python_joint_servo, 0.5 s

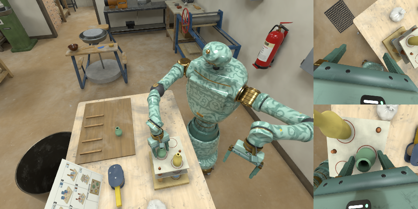R joints 95 0 -75 49 116 -101 6, 621 36 974, 6 27 -96, 96 -28 -2, 68. L joints 140 75 -113 116 124 -103 77, 477 382 1082, 35 2 -94, 9 -100 1, 110. Torso joints 280. Base. Camera 950 353 1828, -49 -50 -72, -70 71 -3
right.servo_j([1.666, -0.006, -1.317, 0.849, 2.024, -1.765, 0.098])
right.gripper.move(0.068)
left.servo_j([2.443, 1.313, -1.966, 2.019, 2.166, -1.800, 1.344])
left.gripper.move(0.110)
torso.move(0.280)
base.move(0.000, 0.000, 0.000)

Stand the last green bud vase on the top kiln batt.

right.servo_j([1.785, 0.112, -1.316, 0.938, 2.175, -1.893, 0.236])
left.servo_j([2.443, 1.309, -1.967, 2.019, 2.167, -1.800, 1.346])
